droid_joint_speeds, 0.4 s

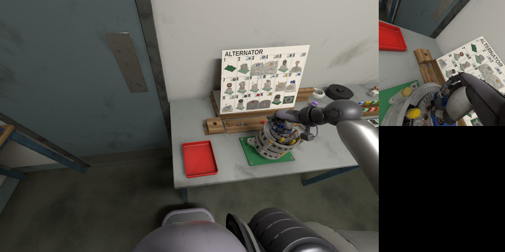R joints 122 106 68 113 -84 -67 -18, 398 -377 165, -2 0 -100, 91 41 -2, 7, tips 14 25 90, 16 53 91, 6 37 56, -9 34 50. Torso joints 811. Base. Head -6 54. Camera 122 -10 614, 58 -6 -81, -10 -100 0

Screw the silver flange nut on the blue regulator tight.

[0.02, -0.19, -0.09, -0.30, 0.41, -0.21, -0.77, 0.96, 0.000, 0.002, 0.002, -0.001, -0.007, 0.003, 0.000, 0.000, 0.017, 0.000, 0.000, 0.012, 0.000, 0.000, 0.000, 0.000, 0.00, 0.00]
